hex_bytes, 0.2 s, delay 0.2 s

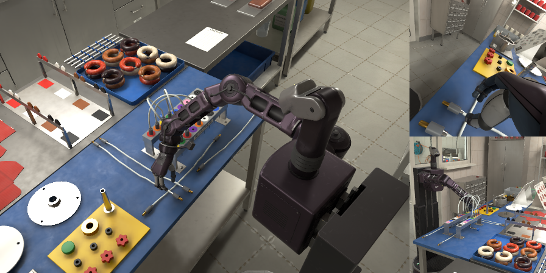R -122 1018 728, 19 97 -15, -62 0 -78, 29, tips 12 19 104, 20 60 105, 5 60 105, -8 34 55, -18 33 50. Base. Camera 1077, 0 73 68, 100 0 0

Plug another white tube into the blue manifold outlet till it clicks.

8647FF8CC8018087BDA54800800800800800800800800800800800800800800800800800800
